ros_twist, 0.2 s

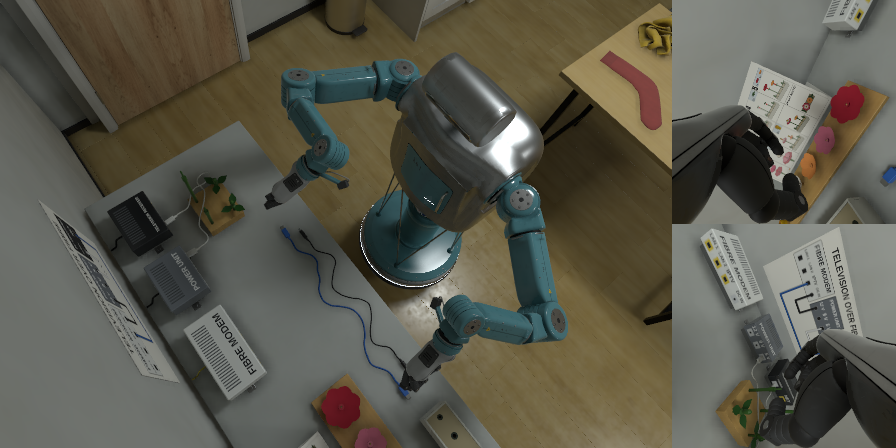R 572 -157 1082, 8 -42 -90, 99 12 4, 16, tips 17 25 106, 17 69 108, 6 43 74. L 564 426 1058, 5 41 -91, -100 4 -4, 16, tips 17 -25 107, 17 -69 108, 6 -43 74. Base. Camera 819 314 2182, -27 -27 -93, -80 60 6

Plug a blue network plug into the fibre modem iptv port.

right_twist: {linear: {x: -0.003, y: 0.006, z: -0.177}, angular: {x: 0.00, y: 0.00, z: -0.13}}
right_gripper: {position: 0.016}
right_thumb: {thumb_x: 0.000, thumb_y: 0.000, thumb_z: 0.000}
right_index: {index_x: 0.000, index_y: 0.000, index_z: 0.000}
right_middle: {middle_x: 0.000, middle_y: 0.000, middle_z: 0.000}
left_twist: {linear: {x: 0.002, y: 0.011, z: -0.160}, angular: {x: 0.00, y: 0.00, z: 0.00}}
left_gripper: {position: 0.016}
left_thumb: {thumb_x: 0.000, thumb_y: 0.000, thumb_z: 0.000}
left_index: {index_x: 0.000, index_y: 0.000, index_z: 0.000}
left_middle: {middle_x: 0.000, middle_y: 0.000, middle_z: 0.000}
cmd_vel: {linear: {x: 0.000, y: 0.000}, angular: {z: 0.00}}
